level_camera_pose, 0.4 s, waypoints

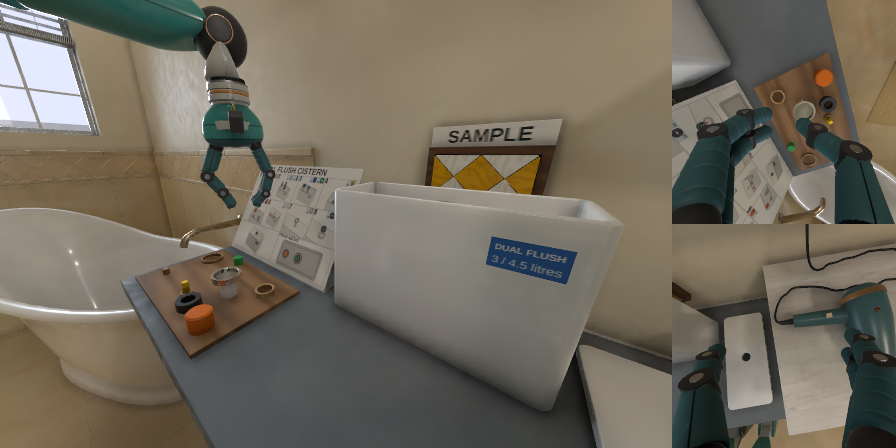R 422 -36 -26, 42 81 40, 69 0 -73, 126, tips 0 -75 146, 12 74 147, -12 74 147. L -164 74 396, 2 100 0, -92 2 -39, 25, tips 0 22 145, 12 -21 147, -12 -21 146. Base. Head 46 17. Camera 1079, 0 30 96, 100 0 0
R605491244542581540569500427126t500500500i500500500m500500500 L459519349502600500408502461025t500500500i500500500m500500500 B500500500 E500500

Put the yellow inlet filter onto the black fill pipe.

L435535352501600501426501432026 E499500
